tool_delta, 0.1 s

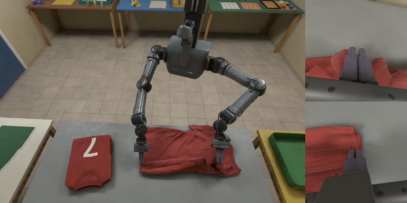R -80 1127 426, 0 68 -73, -100 0 0, 2. L 403 1025 392, -9 51 -86, -99 0 10, 6. Base. Camera 1937, 0 76 65, 100 0 0

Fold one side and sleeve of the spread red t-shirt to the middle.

R500500500500500500499 L481502492499501501497 B500500500
